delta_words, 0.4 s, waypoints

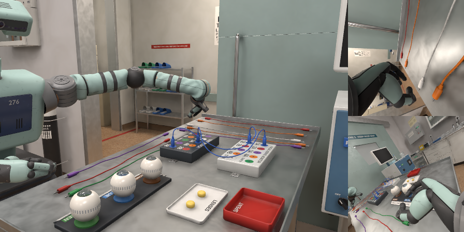R -278 224 557, 34 21 92, 93 5 -36, 10, tips 15 23 91, 15 55 91, 5 37 62. L 83 285 1285, -50 81 31, -55 -2 -84, 11, tips 15 -23 90, 14 -56 91, 5 -37 62. Base. Camera 1194, 0 21 98, 100 0 0

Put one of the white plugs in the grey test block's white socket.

R right 0 tipaway 0 open 1t500500500i500500500m500500499 L left 6 down 49 away 8 tipaway 4 ccw 4 tipleft 6 close 1t500500500i500501500m500500500 B500500500
